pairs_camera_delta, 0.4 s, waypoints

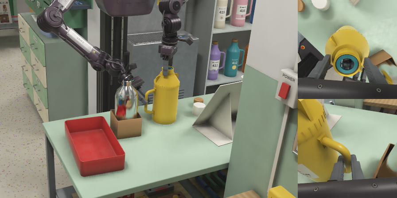R -11 8 1868, 67 73 -17, -56 34 -76, 13. L 83 -129 1853, -6 90 43, -31 39 -87, 69. Base. Camera 924, 5 -90 -43

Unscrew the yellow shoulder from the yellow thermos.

R: position x=+0 y=+0 z=+0 rotation rx=-0.3 ry=-0.1 rz=+0.1 grip=-13 | L: position x=+0 y=+0 z=+0 rotation rx=-0.1 ry=-0.7 rz=-0.5 grip=-33 | base forward=+0 left=+0 turn_left=+0.0
